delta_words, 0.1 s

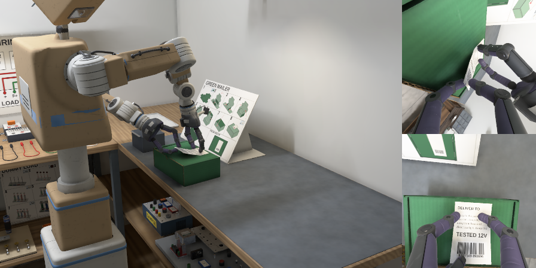R -30 563 1598, 17 98 11, 54 0 -84, 34, tips 0 -25 146, 0 25 146. L -103 548 1570, 80 50 -31, 58 -78 22, 4, tips 0 7 144, 0 -14 144. Base. Camera 659, -1 30 95, 100 2 0

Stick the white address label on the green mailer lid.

R down 5 near 1 tipaway 0 open 3t500499500i500502501 L left 6 near 2 close 1t500500500i500500500 B500500500
